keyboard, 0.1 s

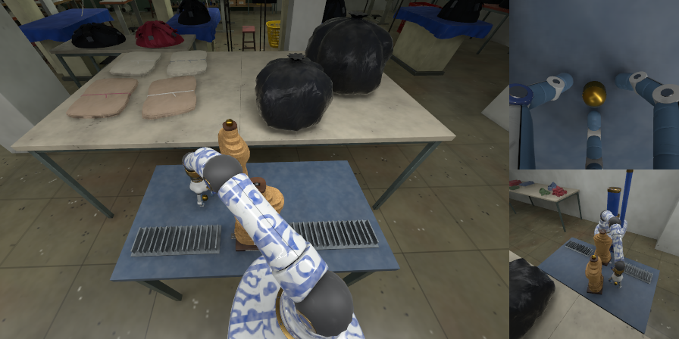R -242 792 519, 0 100 0, -89 0 -46, 56, tips 0 -36 147, 31 18 147, -31 18 147. Base. Head -7 49. Camera 808, 0 75 66, 100 0 0

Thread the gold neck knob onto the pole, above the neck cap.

> r1 x7 thumb 0 3 0 index -3 -2 0 middle 2 -1 0
